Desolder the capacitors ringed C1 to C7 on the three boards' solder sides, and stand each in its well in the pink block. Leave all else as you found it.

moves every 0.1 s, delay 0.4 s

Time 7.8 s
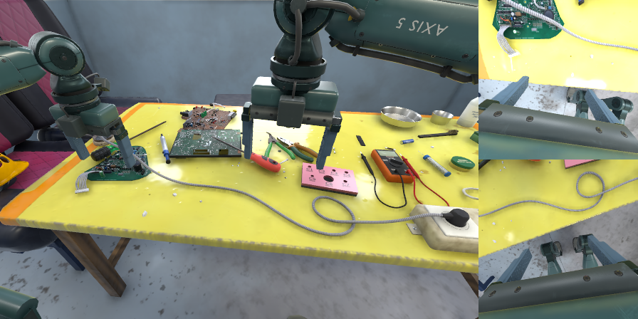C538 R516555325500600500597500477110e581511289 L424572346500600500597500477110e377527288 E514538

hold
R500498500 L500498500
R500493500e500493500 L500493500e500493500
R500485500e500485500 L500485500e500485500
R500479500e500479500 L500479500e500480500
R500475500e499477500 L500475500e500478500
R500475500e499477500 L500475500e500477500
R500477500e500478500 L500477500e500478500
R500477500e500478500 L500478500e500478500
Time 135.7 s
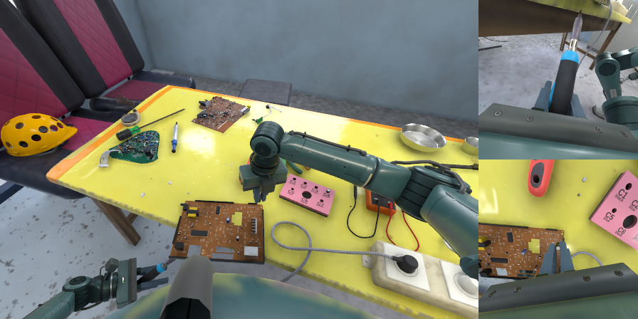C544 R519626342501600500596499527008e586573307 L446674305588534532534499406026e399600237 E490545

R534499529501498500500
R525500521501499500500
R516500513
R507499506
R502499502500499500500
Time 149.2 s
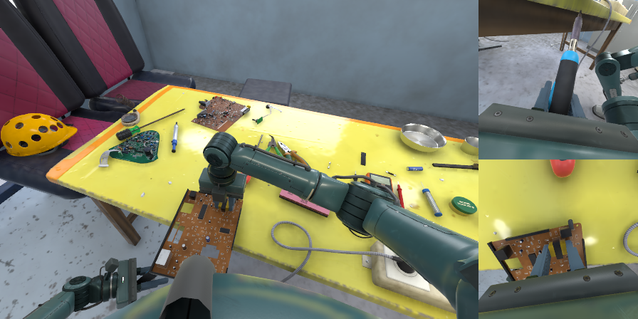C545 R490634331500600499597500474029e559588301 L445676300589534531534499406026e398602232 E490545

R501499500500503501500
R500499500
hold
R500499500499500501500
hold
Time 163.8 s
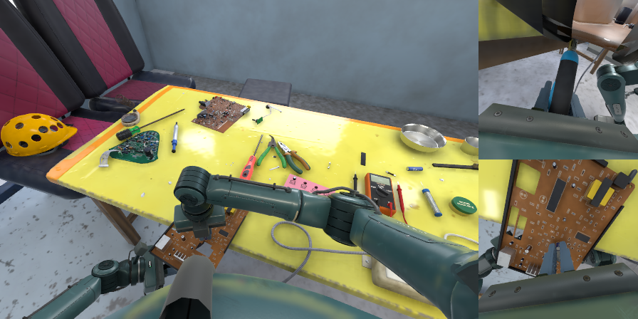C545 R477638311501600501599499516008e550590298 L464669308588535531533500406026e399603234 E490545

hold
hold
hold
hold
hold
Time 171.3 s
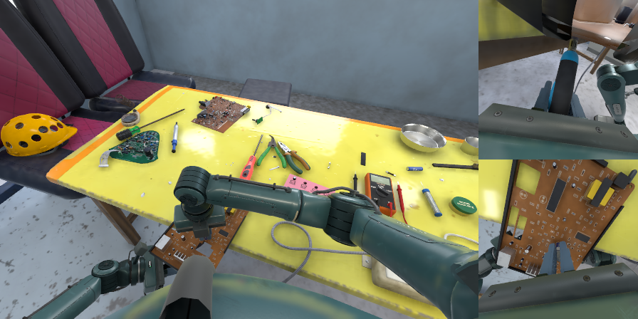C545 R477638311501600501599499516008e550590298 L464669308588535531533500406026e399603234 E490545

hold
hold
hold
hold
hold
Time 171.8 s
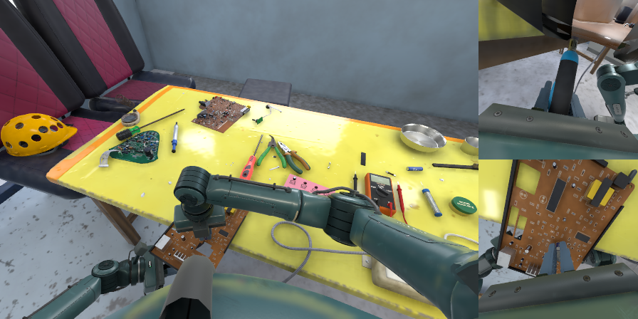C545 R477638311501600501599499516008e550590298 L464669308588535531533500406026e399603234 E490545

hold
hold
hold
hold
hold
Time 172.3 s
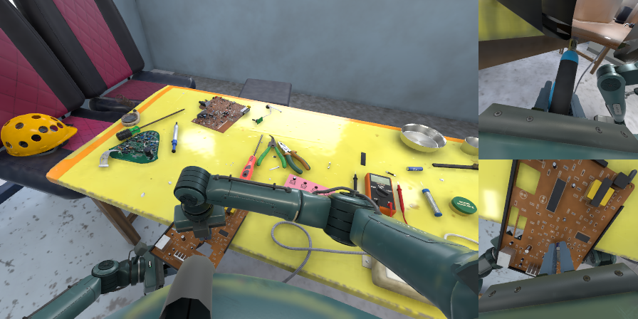C545 R477638311501600501599499516008e550590298 L464669308588535531533500406026e399603234 E490545

hold
hold
hold
hold
hold
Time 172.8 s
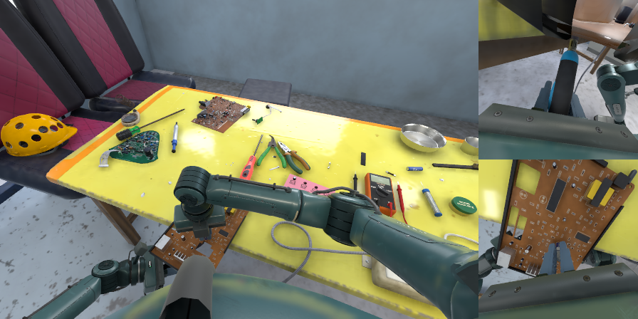C545 R477638311501600501599499516008e550590298 L464669308588535531533500406026e399603234 E490545

hold
hold
R500495500 L496502498500500499500
R501489500 L490505496
R504483502 L482509492
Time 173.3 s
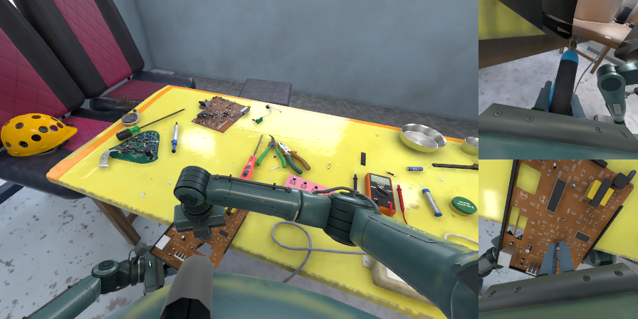C545 R477638311501600501599499516008e550590298 L464669308588535531533500406026e399603234 E490545

R509479505 L475513489499500499500
R521482513500499500500 L470513487
R533489520500497500500 L470510487
R542496525500497500500 L477507490
R546498527500497501500 L485504493
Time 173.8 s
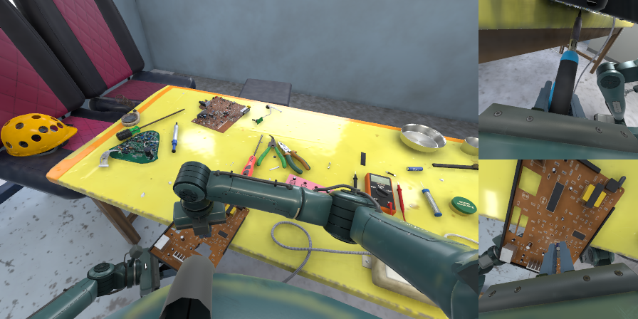C544 R479630317501600501599499517008e552586306 L459670310588534532534500406026e401601237 E490545

R548499528500497501500 L493502497
R549499529500497500500
R548500529500497500500e538485497
R548500529501497500500
R548499529501497500500
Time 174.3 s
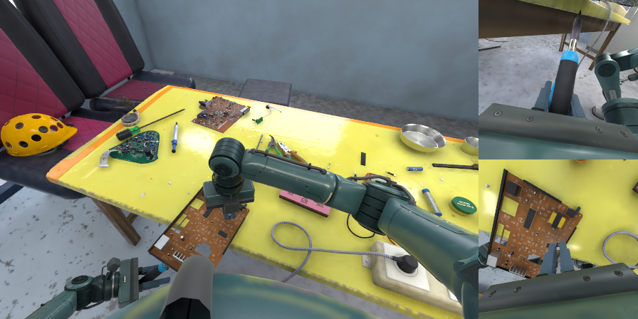C544 R497626327500600501598500521008e568583307 L447674305589534531534499406026e400601236 E490545

R549499529501497500500
R548499528500497500500
R548499528500497500500
R546499528501497501500
R543499526
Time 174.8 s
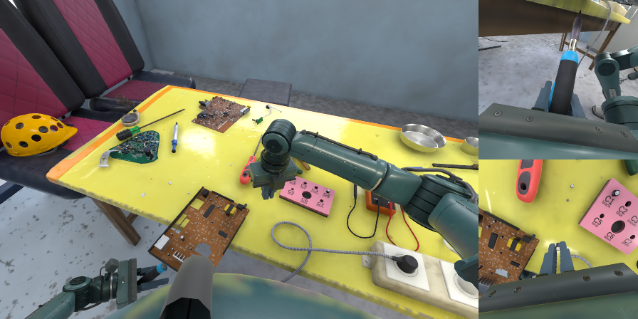C544 R523626343500600501596500527008e588576304 L446674305589534531534499406026e400601236 E490545

R532499519500498500500
R521500512
R510500505
hold
hold
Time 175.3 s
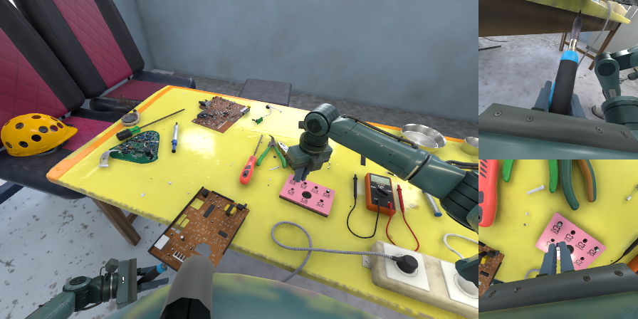C544 R550626359498600501595502532008e599570301 L446674305589534531534499406026e400601236 E490545

R500500500
hold
hold
hold
hold
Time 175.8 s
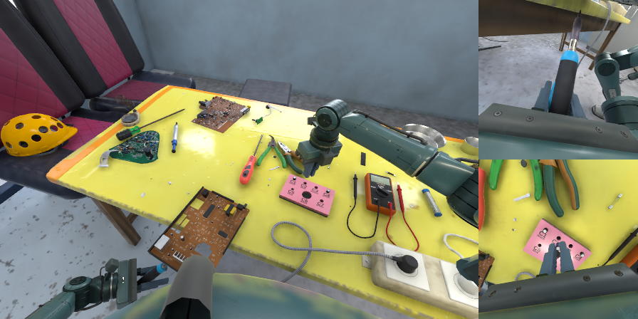C544 R554625361498600500594501533008e600569301 L446674305589534531534499406026e400601236 E490545

hold
R500503500
R499506500
R499510500
R500513500
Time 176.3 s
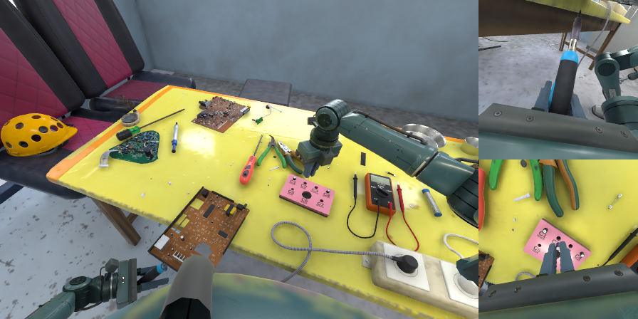C544 R554626361498600500594501533008e600569301 L446674305589534531534499406026e400601236 E490545

R500514500
R500511500
R500506500
R500503500
R500502500
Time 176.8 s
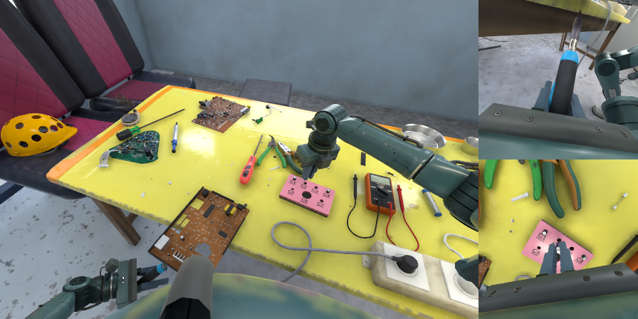C544 R553629361498600500594501533008e599571301 L446674305589534531534499406026e400601236 E490545

hold
hold
hold
hold
R500501500
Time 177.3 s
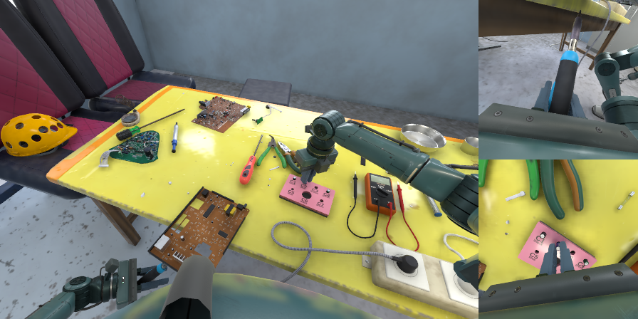C544 R553633361498600500594501533008e598572300 L446674305589534531534499406026e400601236 E490545

R500502500
R500503500
R500503500
R500500500
hold
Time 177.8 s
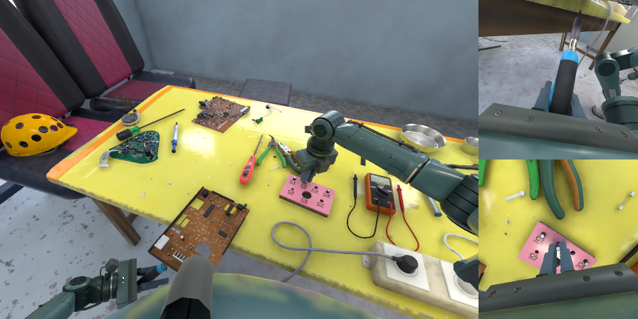C544 R553633361498600500594501533008e598572300 L446674305589534531534499406026e400601236 E490545

hold
hold
hold
hold
R501499500
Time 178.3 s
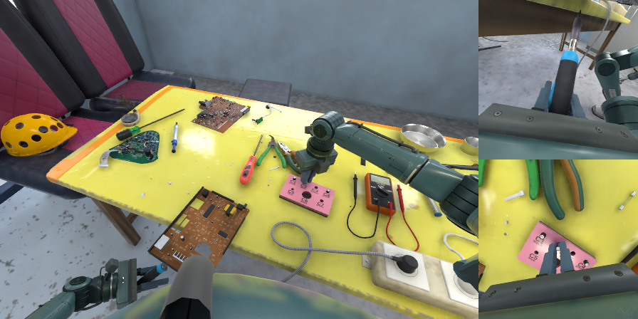C545 R553636355498600500595501533008e597574294 L446676300589534531533499406026e399603232 E490545

hold
R501499500
R501499500
hold
hold
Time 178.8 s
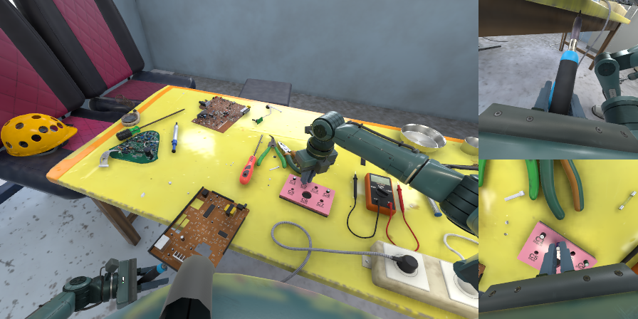C544 R554634361498600500594501533008e598572300 L446674305589534531534499406026e400601236 E490545

hold
hold
R500501500
R500502500
R500503499
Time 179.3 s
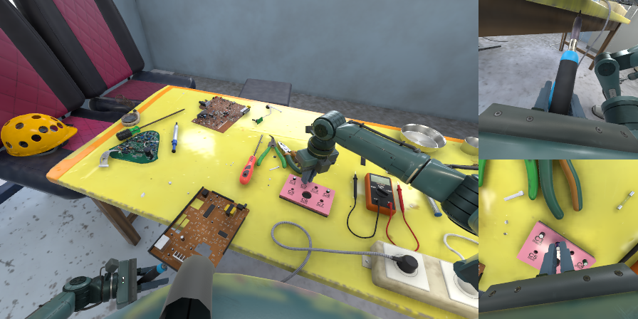C544 R554633361498600500594501533008e599572300 L446674305589534531534499406026e400601236 E490545

R500503499
R500504500
R500500500
hold
hold
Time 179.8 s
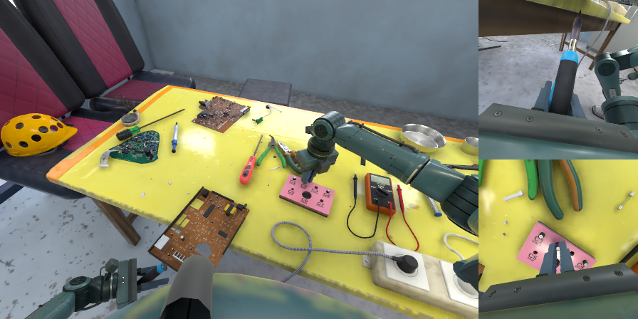C544 R554634361498600501594501533008e599572300 L446674305589534531534499406026e400601236 E490545

hold
hold
hold
R500499499
R499499499
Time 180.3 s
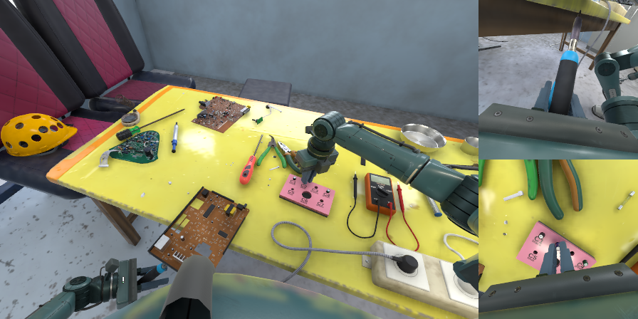C544 R554634361498600500594501533008e599572300 L446674305589534531534499406026e400601236 E490545

R499499500
hold
hold
hold
hold
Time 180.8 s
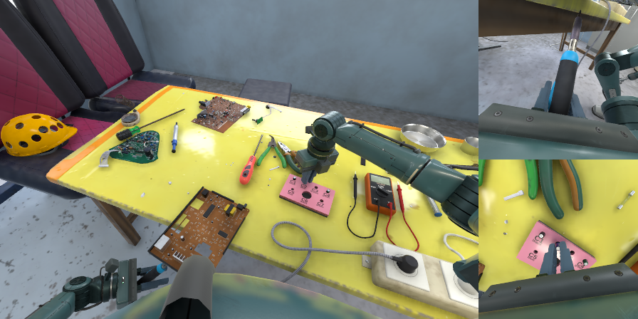C544 R554633360498600500594501533008e599572300 L446674305589534531534499406026e400601236 E490545

R500501500
R500502500
R500503500
R500503500
R500503499
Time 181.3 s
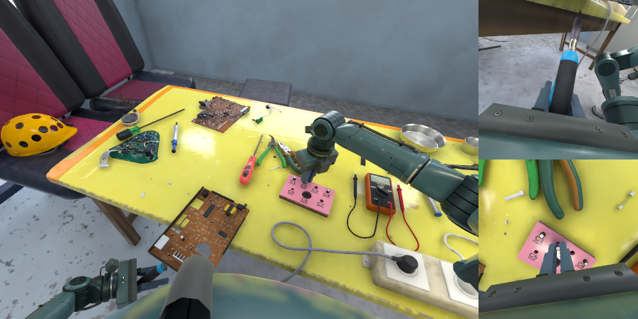C544 R554633361498600500594501533008e598572300 L446674305589534531534499406026e400601236 E490545

R499503500
R500503500
R500503500
R500502500
R500503500
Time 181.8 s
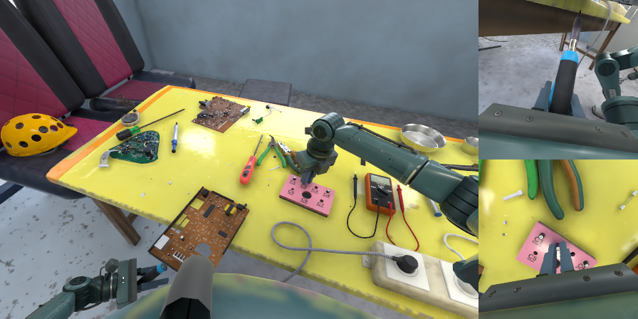C544 R554635361498600500594501533008e598573300 L446674305589534531534499406026e400601236 E490545

R500500500
hold
hold
hold
hold
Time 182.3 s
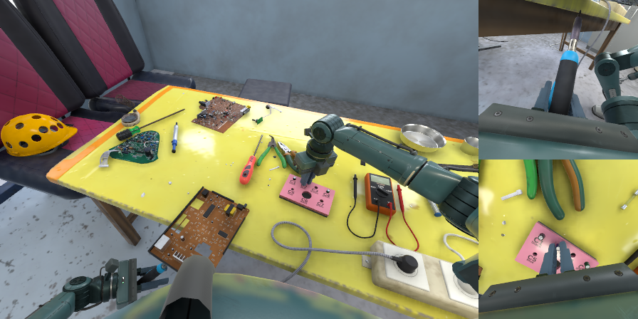C544 R554635361498600500594501533008e598573300 L446674305589534531534499406026e400601236 E490545

hold
R500500500500500500511
hold
hold
hold
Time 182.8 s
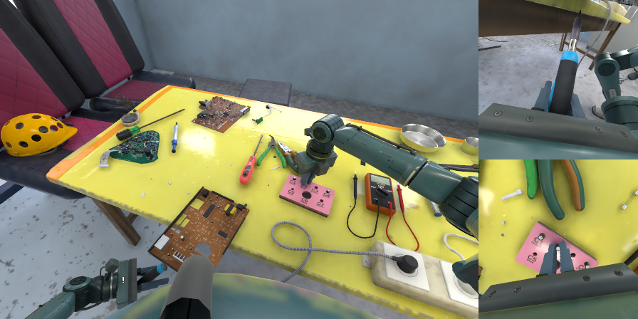C544 R554635361498600500594501533008e598573300 L446674305589534531534499406026e400601236 E490545

R500499500 L501500500
R500495500 L506499501
R499489500500500500505 L514499501
R494482497 L525498502
R487480493 L532498503
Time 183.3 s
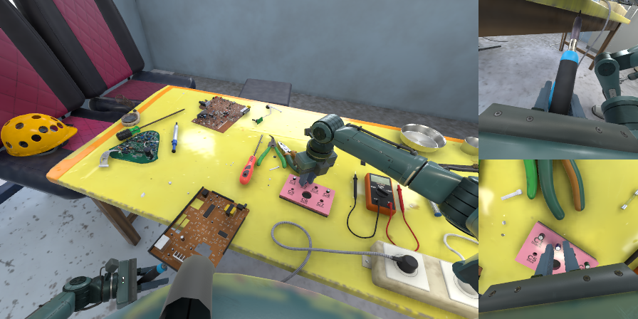C544 R554635361498600500594501533019e598573300 L446674305589534531534499406026e400601236 E490545

R474485487500501500500 L536498504
R462492481500502500500 L534498504501500501500
R454497477499503499500 L526498503e505502502
R451499476499503499500 L516499501e502501503
R449499475500503499500 L507499501
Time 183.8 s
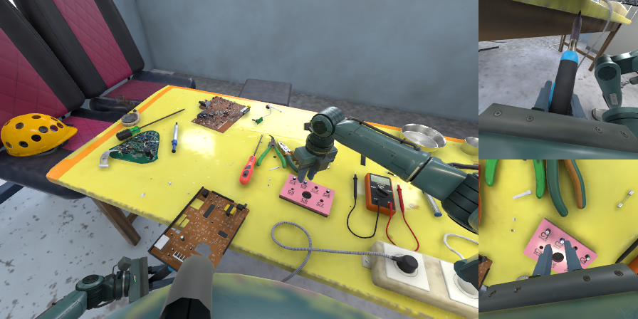C545 R551631354499600500595501533024e598574295 L455676301589534531533499406026e401604231 E490545

R450499475500503500500
R450500474499502500500
R450500474499502499500
R450499475499503499500
R449499475499503500500
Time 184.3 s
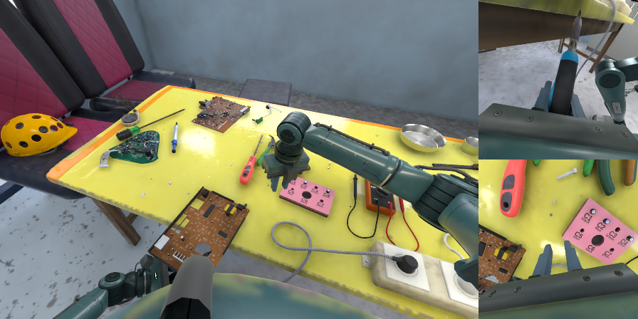C545 R524628341500600501596500527024e584580299 L468675302589534531533500406026e404606231 E490545

R450500475500502500500e460505505
R450499475500502500500
R450499475499503499500
R451500475499503499500
R452499476500502500500
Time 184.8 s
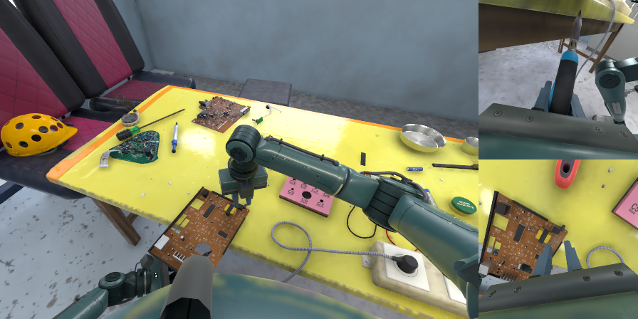C544 R497626332501600500597499523024e564583308 L468673307588534532534500406026e405604236 E490545

R456499478500502500500
R468499484500502500500
R480500490
R491500495
hold
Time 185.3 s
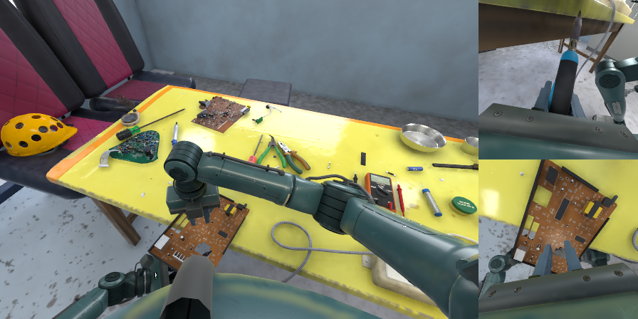C545 R470627314503600500598498518024e539586300 L467675302589534531533500406026e404606231 E490545

R500500500
hold
hold
hold
hold
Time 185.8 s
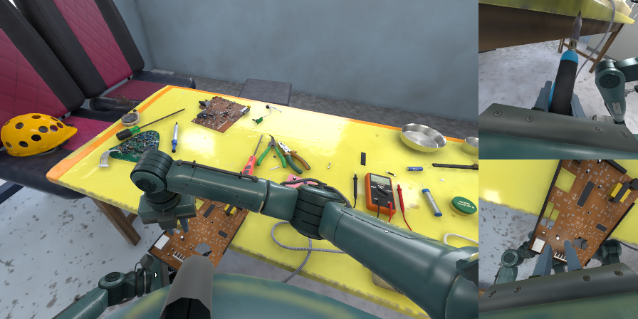C544 R463625315503600500598497517024e534583305 L468673307588534532534500406026e405604236 E490545

hold
hold
R500504500 L493499501
R500509500 L485498502
R500516500 L472497505
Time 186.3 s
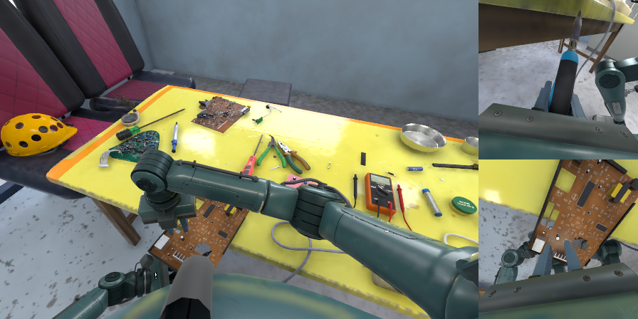C544 R463625315502600500598498517024e534583305 L468672307588534532534500406026e405604236 E490545

R500520500501501501500 L464496506
R500519500 L462495507
R500516501 L468494506499501499500
R499510500 L481494505
R499505500 L492494503500500500500
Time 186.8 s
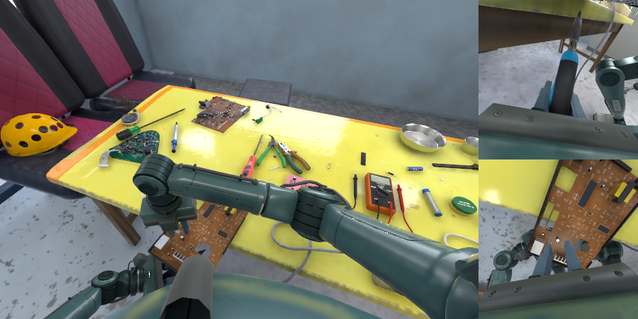C544 R463629315502600500598498517024e535584304 L462672308588534532534500406026e403602236 E490545

R500502500 L499495502
L501497501
R500500500
hold
R500500500500500500476
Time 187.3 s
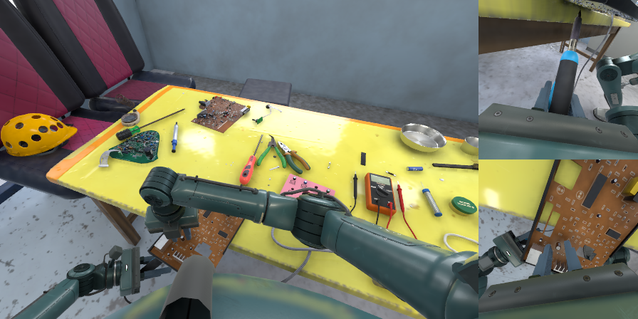C545 R462638310502600500599498516024e535589296 L447671306589534531533500406026e398602234 E490545

hold
hold
hold
hold
hold
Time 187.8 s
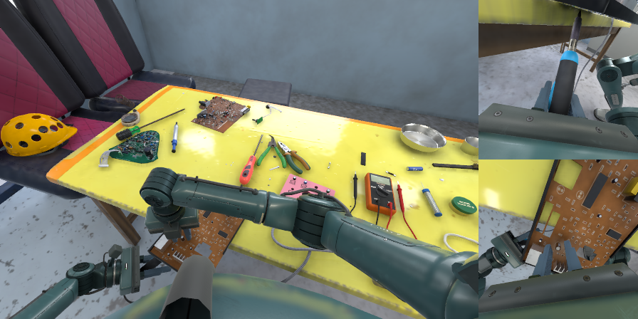C544 R463636315502600500599498516018e535587302 L448668312589534531533500406026e399600238 E490545

hold
R500498500
R500497500
hold
hold
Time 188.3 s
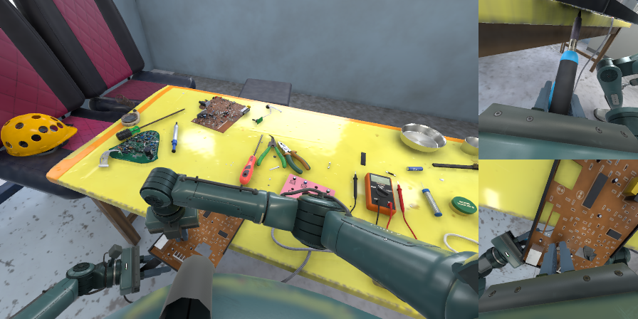C544 R463636315502600500599498516008e535587302 L448668311589534531533500406026e399600238 E490545

hold
hold
hold
hold
hold
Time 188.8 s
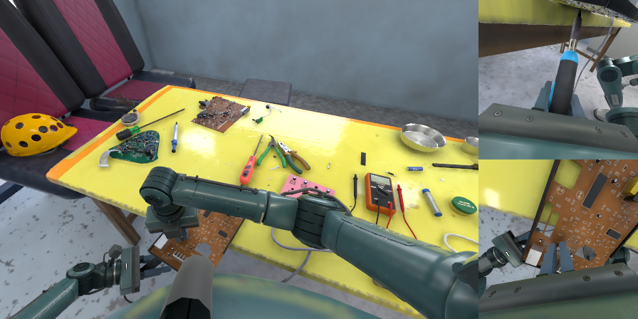C545 R462638310502600500599498516008e535589296 L448670307589534531533500406026e398602234 E490545

hold
hold
L501499500
hold
hold
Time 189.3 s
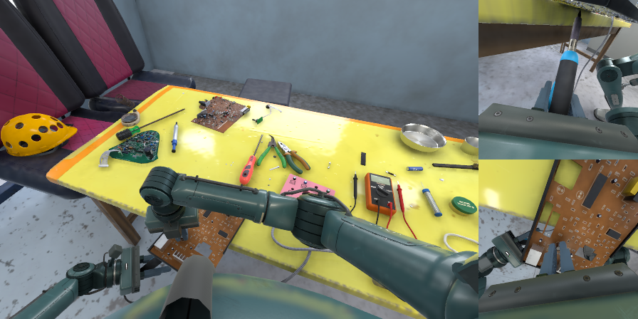C545 R462638310502600500599498516008e535589296 L448670307589534531533500406026e398602234 E490545

hold
L500499500
hold
L500498500
hold
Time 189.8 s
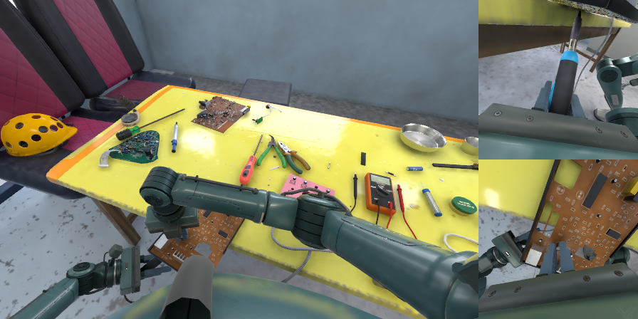C545 R462638310502600500599498516008e535589296 L448670307589534531533500406026e398602233 E490545

Le497497501
hold
L499499500
hold
R500499500 L500498500
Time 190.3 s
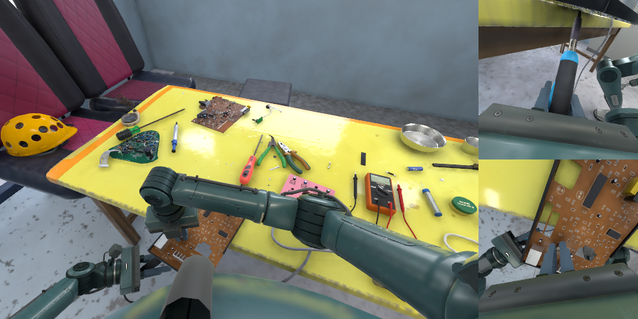C545 R462638310502600500599498516008e535589296 L448670307589534531533500406026e397601233 E490545

hold
hold
hold
L500499500
hold
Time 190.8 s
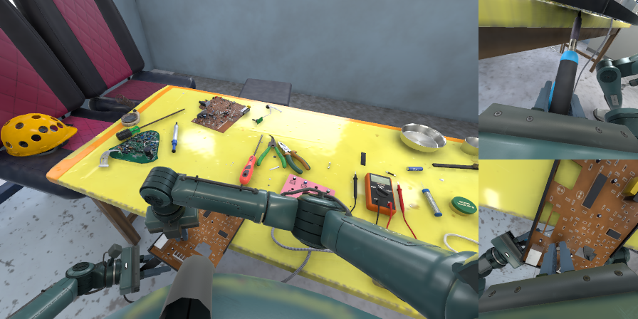C545 R462638310502600500599498516008e535589296 L448669307589534531533500406026e397601233 E490545

R500500500
L500500500
hold
hold
hold
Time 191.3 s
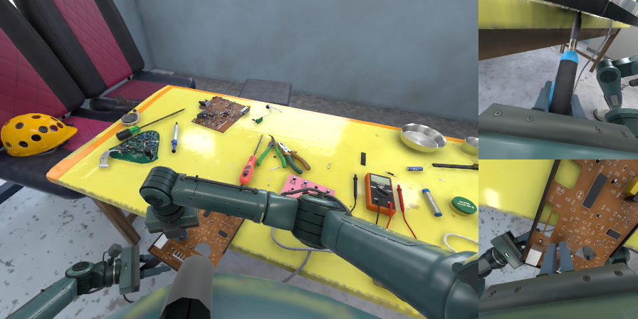C545 R462638310502600500599498516008e535589296 L448669307589534531533500406026e396601233 E490545

hold
hold
hold
hold
hold
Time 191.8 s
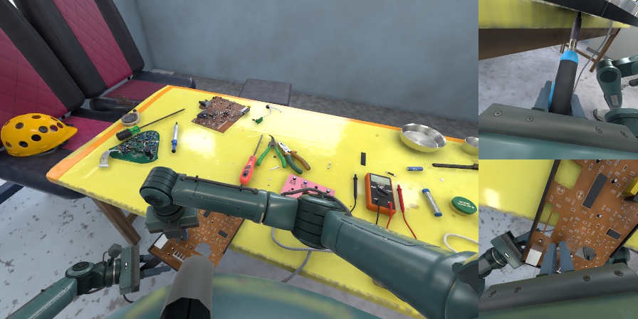C545 R462638310502600500599498516008e535589296 L448669307589534531533500406026e396601233 E490545

hold
hold
hold
hold
hold
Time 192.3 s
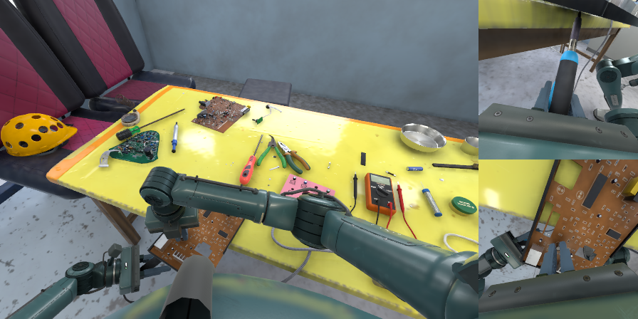C545 R462638310502600500599498516008e535589296 L448669307589534531533500405026e396601233 E490545

hold
hold
hold
hold
hold
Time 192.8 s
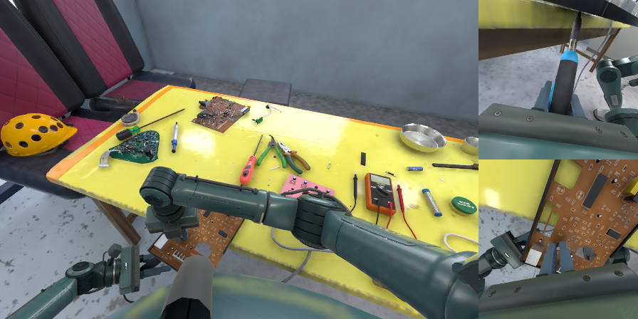C545 R462638310502600500599498516008e535589296 L448669307589534531533500405026e396601233 E490545

hold
hold
hold
hold
hold
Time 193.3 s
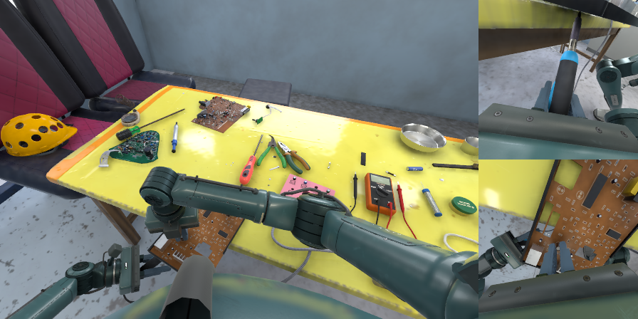C545 R462638310502600500599498516008e535589296 L448669307589534531533500406026e396601233 E490545

hold
hold
hold
hold
hold
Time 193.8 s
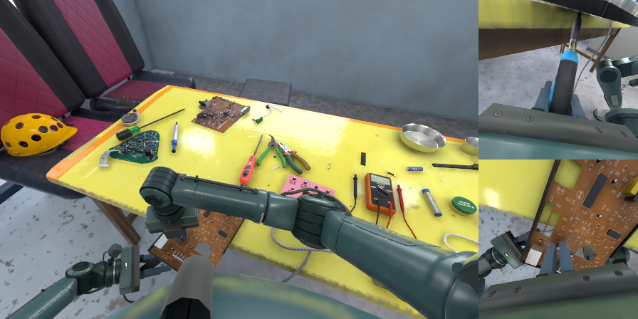C545 R462638310502600500599498516008e535589296 L448669307589534531533500406026e396601233 E490545

hold
hold
hold
hold
R500495500 L497502497
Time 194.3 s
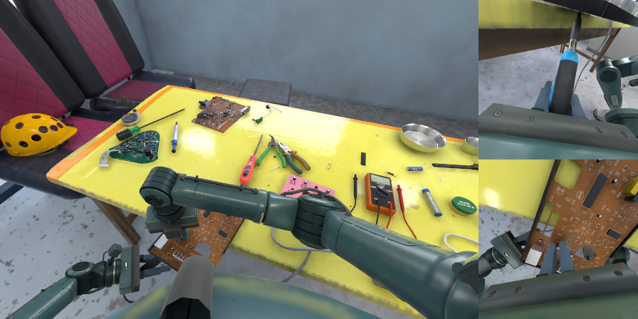C545 R462638310502600500599498516008e535589296 L448669307589534531533500406026e396601233 E490545

R501490500 L495506494
R504483501 L494512489
R509480503 L495515486
R520483508500499500500 L497513487
R532488514500498500500 L500510489
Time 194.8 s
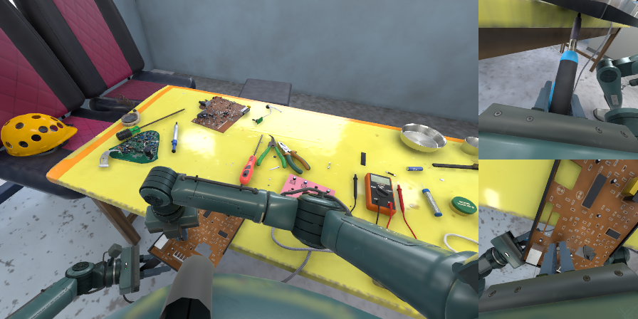C545 R462636310502600500599498516008e535588297 L447670306589534531533500405026e397601233 E490545

R542494518500498500500 L501505494
R547498520500497500500
R550500520500497499500
R550500520500498499500e544494503
R549500521500498500500
